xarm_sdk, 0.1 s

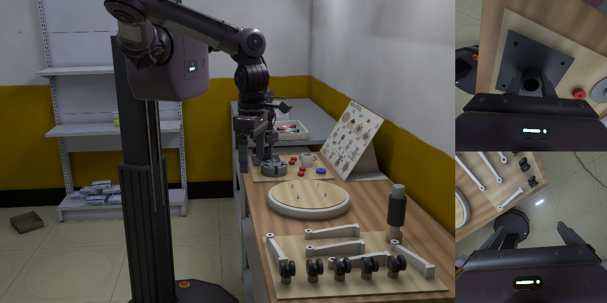R 442 -319 338, 0 0 -100, 0 -100 0, 110. L 183 588 37, 0 0 -100, 74 67 0, 39. Base. Camera 797 -1302 693, -38 88 -30, 92 39 -3
right.set_servo_cartesian([442.2, -319.5, 338.1, 179.9, 0.1, 0.0])
right.set_gripper_position(850)
left.set_servo_cartesian([182.8, 588.2, 36.6, 179.9, -0.1, 131.9])
left.set_gripper_position(299)
base.move(0.0, 0.0, 0.0)

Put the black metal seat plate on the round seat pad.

right.set_servo_cartesian([442.4, -319.7, 338.0, 179.9, 0.1, 0.0])
left.set_servo_cartesian([183.3, 588.1, 42.6, 179.8, -0.1, 132.0])
left.set_gripper_position(0)
base.move(0.0, -0.3, 0.0)
